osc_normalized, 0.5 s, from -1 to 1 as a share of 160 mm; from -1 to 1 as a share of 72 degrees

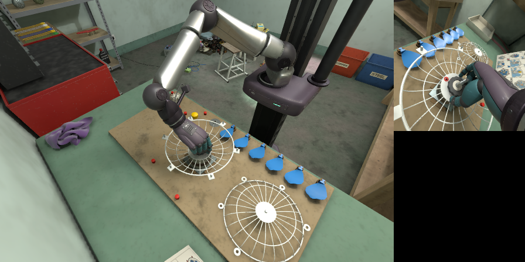R 535 -8 107, -11 -2 -99, -21 98 0, 40, tips 15 9 124, 15 85 126, 6 44 74, -10 40 66, -22 39 60. Base. Camera 795 263 626, -45 -48 -76, -70 71 -3

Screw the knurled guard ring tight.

[-0.002, 0.004, 0.005, 0.000, -0.001, 0.643, 0.16, 0.000, 0.000, 0.000, 0.000, 0.000, 0.000, 0.000, 0.000, 0.000, 0.000, 0.000, 0.000, 0.000, 0.000, 0.000, 0.000, 0.000, 0.000]
